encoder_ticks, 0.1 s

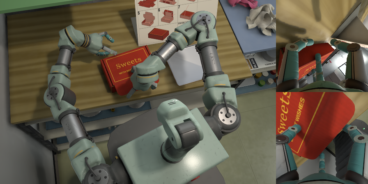R joints 94 28 -100 137 -141 108 81, 384 -98 67, 26 -3 -97, -96 10 -26, 122, tips 0 -69 147, 59 34 147, -60 35 147. L joints 75 6 -70 44 -96 86 -32, 620 -76 62, -11 -72 -69, 84 -44 32, 53, tips 0 35 147, 30 -17 147, -21 -27 146. Torso joints 337. Base. Camera -37 176 1116, 34 -22 -91, -47 -88 4
3123,2363,914,3602,442,3272,2975,122,0,-69,147,59,34,147,-60,35,147,2902,2122,1253,2553,960,3026,1688,53,0,35,147,30,-17,147,-21,-27,146,337,0,0,2048

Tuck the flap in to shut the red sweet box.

3120,2371,921,3596,454,3265,2965,122,0,-70,146,59,34,147,-59,35,147,2889,2132,1252,2580,956,3008,1704,52,0,35,147,30,-17,147,-28,-21,147,337,0,0,2048
